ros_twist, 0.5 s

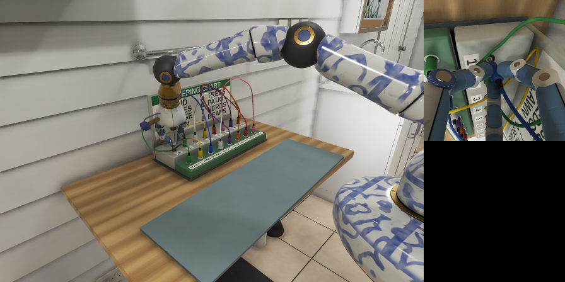R 663 307 95, 33 -13 -93, 89 -27 36, 9, tips 0 -11 145, 11 6 145, -13 7 146. Base. Camera -53 631 446, 76 -50 -42, -56 -83 -1

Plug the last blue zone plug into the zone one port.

twist: {linear: {x: 0.004, y: -0.004, z: 0.000}, angular: {x: 0.00, y: 0.00, z: 0.00}}
gripper: {position: 0.000}
thumb: {thumb_x: 0.000, thumb_y: -0.002, thumb_z: 0.000}
index: {index_x: 0.000, index_y: 0.000, index_z: 0.000}
middle: {middle_x: 0.000, middle_y: 0.000, middle_z: 0.000}
cmd_vel: {linear: {x: 0.000, y: 0.000}, angular: {z: 0.000}}
